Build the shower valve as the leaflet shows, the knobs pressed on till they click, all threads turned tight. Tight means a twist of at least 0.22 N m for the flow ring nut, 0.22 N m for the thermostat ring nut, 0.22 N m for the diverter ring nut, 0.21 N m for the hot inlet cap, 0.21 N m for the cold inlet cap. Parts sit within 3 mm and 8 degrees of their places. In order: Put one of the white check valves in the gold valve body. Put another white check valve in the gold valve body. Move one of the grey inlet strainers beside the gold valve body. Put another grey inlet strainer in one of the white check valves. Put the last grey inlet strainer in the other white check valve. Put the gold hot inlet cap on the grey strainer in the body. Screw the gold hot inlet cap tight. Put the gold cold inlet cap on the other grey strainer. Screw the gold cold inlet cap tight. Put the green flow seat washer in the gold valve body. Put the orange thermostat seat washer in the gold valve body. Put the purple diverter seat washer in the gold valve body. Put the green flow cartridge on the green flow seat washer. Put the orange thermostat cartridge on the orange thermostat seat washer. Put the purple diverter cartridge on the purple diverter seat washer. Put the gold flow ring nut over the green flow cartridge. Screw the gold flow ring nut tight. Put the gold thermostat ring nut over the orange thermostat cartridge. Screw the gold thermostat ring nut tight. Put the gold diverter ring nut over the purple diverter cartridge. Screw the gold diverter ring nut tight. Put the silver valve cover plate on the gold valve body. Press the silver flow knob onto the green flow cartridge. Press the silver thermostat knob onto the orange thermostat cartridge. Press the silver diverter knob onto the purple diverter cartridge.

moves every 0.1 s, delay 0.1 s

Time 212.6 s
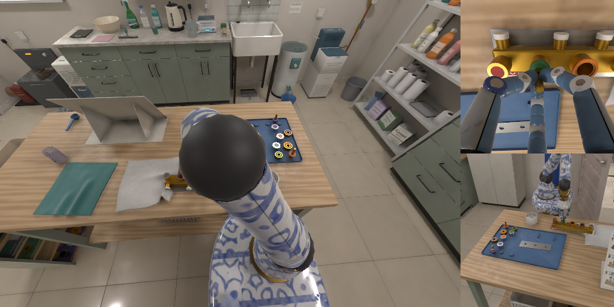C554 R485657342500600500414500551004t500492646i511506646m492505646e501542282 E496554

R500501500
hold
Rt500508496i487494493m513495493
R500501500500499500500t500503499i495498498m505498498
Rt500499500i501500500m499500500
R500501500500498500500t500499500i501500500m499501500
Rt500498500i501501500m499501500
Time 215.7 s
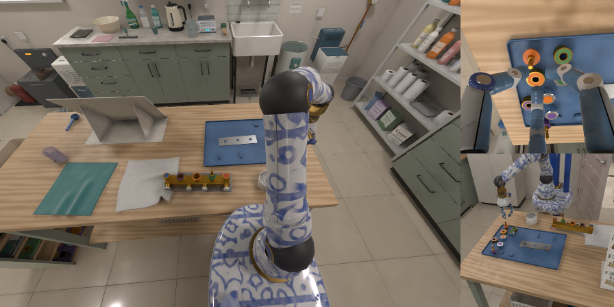C554 R581650375499600499414500550025t500480647i518510647m482510647e530552323 E496554

R503508501
hold
hold
hold
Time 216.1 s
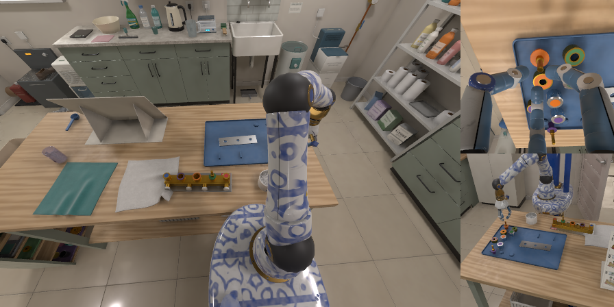C554 R584653376500600500414500550025t500480647i518510647m482510647e531554326 E496554

R499504501
R499509501
R499515500
R499519500
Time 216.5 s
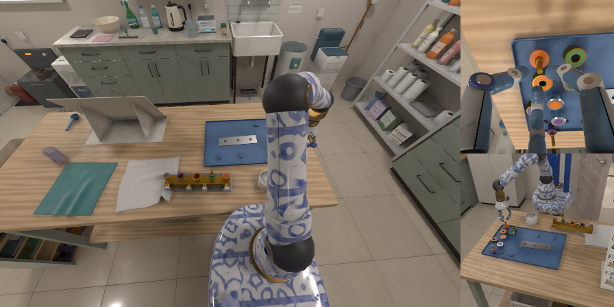C554 R583657376500600500414500550025t500480647i518510647m482510647e532556327 E496554

R499517500
R499513500
R500509500e498506505
R501506500
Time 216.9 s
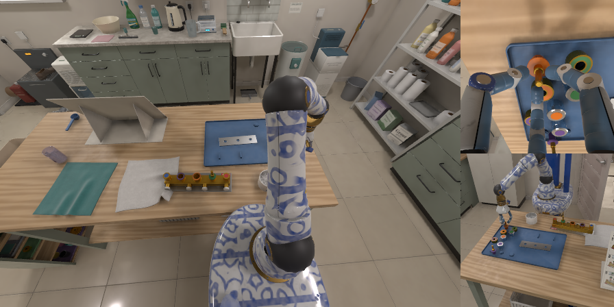C554 R583663376500600500414500550025t500480647i518510647m482510647e532558329 E496554

R500504500
R500503499
hold
hold
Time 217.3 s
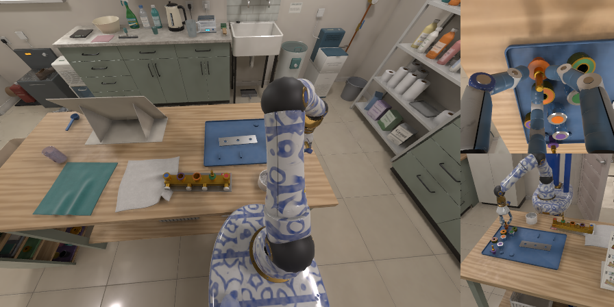C554 R583665376500600500414500550025t500480647i518510647m482510647e532559330 E496554

hold
R500500500500501500500t500505500i496498500m505497500
R500500500500502500500
R500500500500502500500t500505500i496497500m505497500
R500500500500502500500t500505500i495497500m505497500
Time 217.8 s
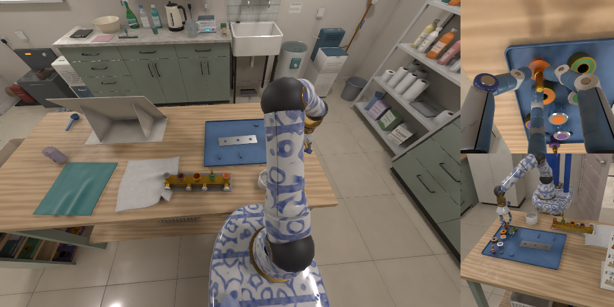C554 R583665376500600500414500552017t500484647i515509647m486508647e532559330 E496554

R500500500500502500500t500505500m505497500
R500499500500502500500t500505500i495497500m505497500
Rt500505500i499500500
R500499500500501500500t500503500m501500499
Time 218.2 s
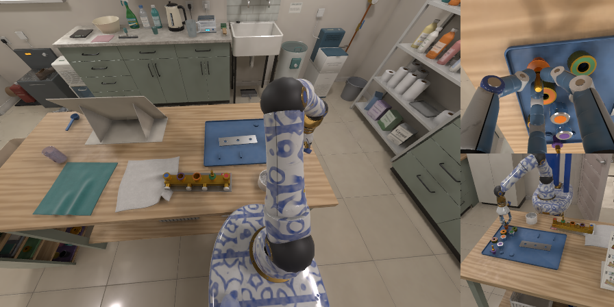C554 R583665376500600500416500554008t500489647i512506648m490505648e532559331 E496554

R500494500t500504497i492496495m509495495
R499487500t500508495i485492492m514491491
R496477499t500508495i486492492
R491468497m513493492
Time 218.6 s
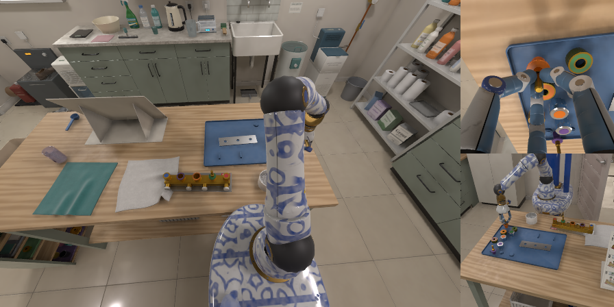C554 R582659376500600500416500555005t500491646i510506647m491504647e531556328 E496554

R480462494t500509495m514494491e485481476
R468460490t500510494i485492491m516493490e480478469
R457466487499499500500t500511494i483491490m517492490
R451475485i482491489m517491489
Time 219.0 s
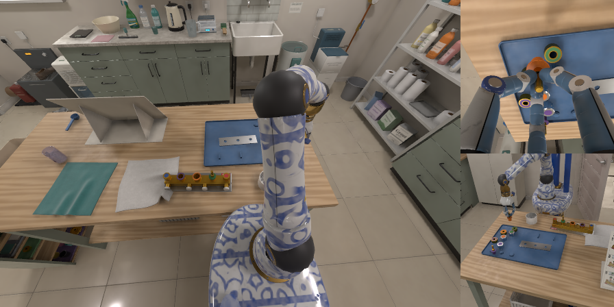C554 R572644373500600501416500555004t500491646i511505647m492504647e525549318 E496554

R448482484t500511494
R446486483499499500500e488485463
R445490483e490488465
R444493483e495490468
